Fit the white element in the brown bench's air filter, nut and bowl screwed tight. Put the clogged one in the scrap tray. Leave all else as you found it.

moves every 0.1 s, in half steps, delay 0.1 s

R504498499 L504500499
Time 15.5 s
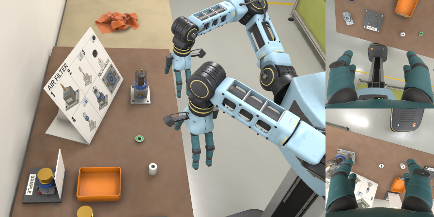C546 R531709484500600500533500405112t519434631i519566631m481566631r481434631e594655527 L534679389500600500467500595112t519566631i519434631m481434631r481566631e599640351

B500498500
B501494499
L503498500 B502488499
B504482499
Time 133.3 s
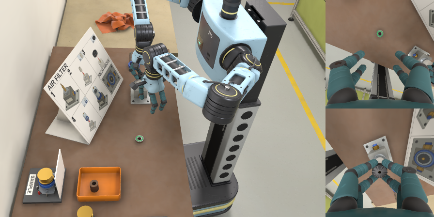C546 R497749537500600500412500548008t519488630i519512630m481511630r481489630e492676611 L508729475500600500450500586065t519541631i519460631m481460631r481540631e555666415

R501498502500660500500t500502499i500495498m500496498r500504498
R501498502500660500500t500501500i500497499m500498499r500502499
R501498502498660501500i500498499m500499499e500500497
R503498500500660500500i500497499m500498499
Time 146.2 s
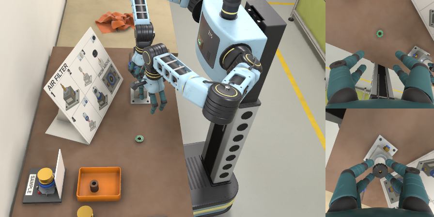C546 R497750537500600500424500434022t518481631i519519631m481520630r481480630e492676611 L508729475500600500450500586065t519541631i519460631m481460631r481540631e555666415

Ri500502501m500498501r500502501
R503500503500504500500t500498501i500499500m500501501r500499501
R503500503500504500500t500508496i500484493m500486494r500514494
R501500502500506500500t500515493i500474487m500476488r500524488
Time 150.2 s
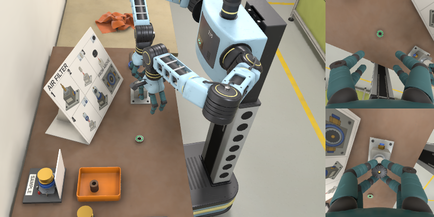C546 R497750536500600500598500519006t519488628i519511629m481508628r481491628e492677611 L508729475500600500450500586065t519541631i519460631m481460631r481540631e555666415

R501496504500548500500i502472482m502477485r502524485e501492502
R501496504500548500500i502471482m502477485r502524485
R501496504500546500500i502471482m502477485r502524485
R502496506500546500500i502471482m502477485r502524485
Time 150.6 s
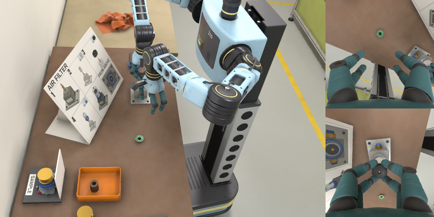C546 R497750536500600500600500493006t519488628i519511629m481508628r481491628e492676611 L508729475500600500450500586065t519541631i519460631m481460631r481540631e555666415

R502496506500548500500i502472482m502477485r502524485
R502496506500548500500i502472482m502476485r502524485
R502496506500546500500i502472482m502476485r502524485
R502496506500538500500i502472482m502476485r502524486
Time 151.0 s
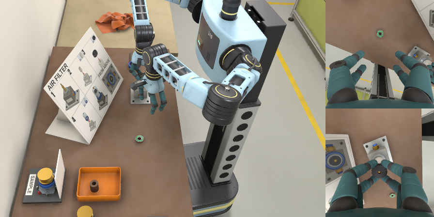C546 R497750536500600500595500469006t519488628i519511629m481509628r481492628e492677611 L508729475500600500450500586065t519541631i519460631m481460631r481540631e555666415

R502496506500530500500i502472482m502476485r502524486
R502496506500524500500i502472482m502476485r502524486
R502496506500520500500i502472482m502476485r502524485
R502496506500518500500i502472482m502476485r502524485
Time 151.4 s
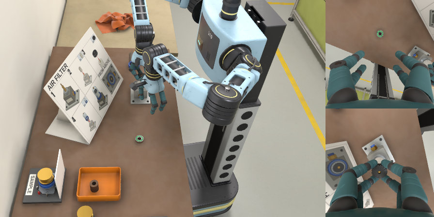C546 R497750536500600500589500455006t519488628i519511629m481509628r481492628e492677611 L508729475500600500450500586065t519541631i519460631m481460631r481540631e555666415

R502496506500516500500i502472482m502476485r502524485
R502496506500518500500i502472482m502475485r502524485
R502496506500518500500i502472481m502475484r502523485
R503500503500496500500i502472481m502475484r502523485
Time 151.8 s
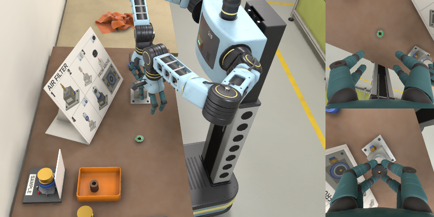C546 R497750536500600500585500448006t519488628i519511629m481509628r481492628e492677611 L508729475500600500450500586065t519541631i519460631m481460631r481540631e555666415

Rt499517492i502472482m502475484r502523485
Ri502472481m502475484r502523485
Ri502472482m502476485r502523485
Ri502472482m502476485r502524485
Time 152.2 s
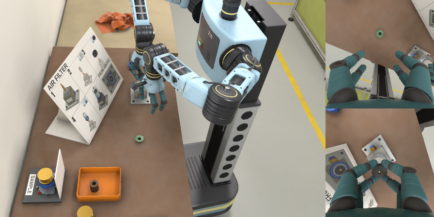C546 R497750536500600500587500451008t519487628i519512629m481510628r481491628e492677611 L508729475500600500450500586065t519541631i519460631m481460631r481540631e555666415

Rt499510496i501483491m501486493r501514493
Rt500501499i500498499m500499499r500501499
Rt500498500i500502500m500502500r500498500
Rt500496500i500503500m500504500r500496500
Rt500491501i500508500m500510501r500489501
Rt499488502i500511501m500514502r500485502
Rt499488502i500513501m500514502r500482503
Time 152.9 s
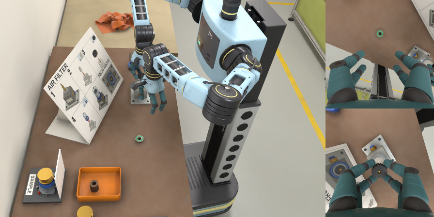C546 R497750536500600500587500451024t519479629i519519630m481518629r481483629e492677611 L508729475500600500450500586065t519541631i519460631m481460631r481540631e555666415

Rt500495501i500507501m500508501r500488502
R501494502t500499501m500504501r500495501
R501482502i500501501r500500501
R501464502500492500500t500499500i500502500m500502500r500500501
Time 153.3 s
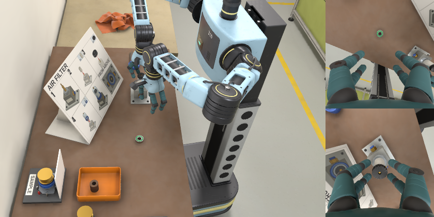C546 R497749537500600500587500451036t519474631i519526631m481526631r481472631e492677611 L508729475500600500450500586065t519541631i519460631m481460631r481540631e555666415

R503442503500478500500t500498500i500502500m500502500
R502424506500452500500i500502500m500502500r500499500
R500418510500418500500
R498426523500388500500t500498500i500502500m500502500r500498499
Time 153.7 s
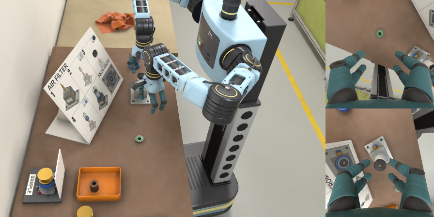C546 R497739537500600499596500471040t519472631i519528631m481528631r481472632e494673613 L508729475500600500450500586065t519541631i519460631m481460631r481540631e555666415

R495444541503370500500e520486540
R491464559501362502500t500497500i500503500m500503500r500497500e529498557
R489480571501358502500e536504569
R488490580500358500500t500496500i500504500m500504500r500496500
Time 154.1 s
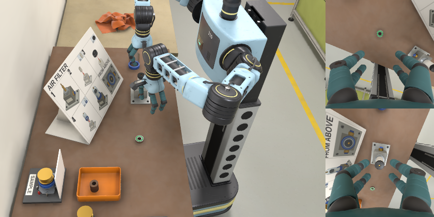C546 R496732544500600500594500534044t519470631i519530631m481530631r481470631e496672619 L508729475500600500450500586065t519541631i519460631m481460631r481540631e555667415

R486496584502358499500r500497500
R486498587503358500500t500496500i500504500m500504500r500496500
R486500587501358502500t500498500
R486500587501358502500t500497500i500504500m500504500r500496500
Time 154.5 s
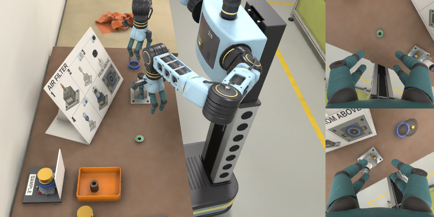C546 R493731559500600499534501594052t519466631i519534631m481534631r481466631e506676634 L508729475500600500450500586065t519541631i519460631m481460631r481540631e555667415

R486500587501358502500
R486498587501358502500t500497500i500504500m500504500r500496500
R486498587503358500500
R486500587503358500500t500496500i500503500m500504500r500497500
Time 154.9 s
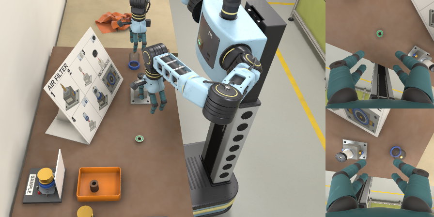C546 R490731572500600499458501591058t519463631i519538631m481537631r481462631e517680644 L508729475500600500450500586065t519541631i519460631m481460631r481540631e555667415

R486500587501356502500t500497500
R488506583501364502500t500497500i500503500m500503500r500497500
R490518573501380502500
R492528556503406500500
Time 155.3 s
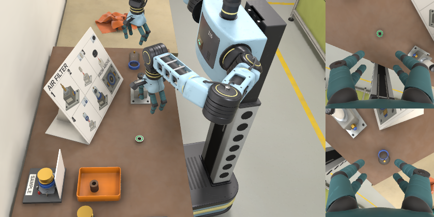C546 R488732586500600499407500538064t519460631i519540631m481540631r481460631e528683651 L508729475500600500450500586065t519541631i519460631m481460631r481540631e555667415

R495534535503442500500
R498530517
hold
R503508500
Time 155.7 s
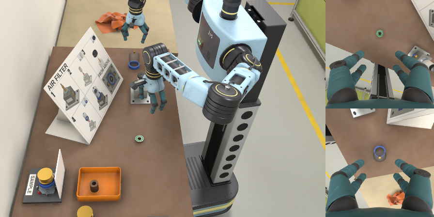C546 R487737590500600500401500514065t519459631i519541631m481541631r481459631e531684652 L508729475500600500450500586065t519541631i519460631m481460631r481540631e555667415

hold
R503500497500500500500
hold
hold
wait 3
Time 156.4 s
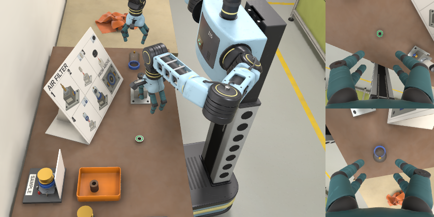C546 R487738590500600500401500513065t519459631i519541631m481541631r481459631e531684652 L508729475500600500450500586065t519541631i519460631m481460631r481540631e555667415

R502498499
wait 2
R502508499
R502520499
R502546499
R502568499
R503592500
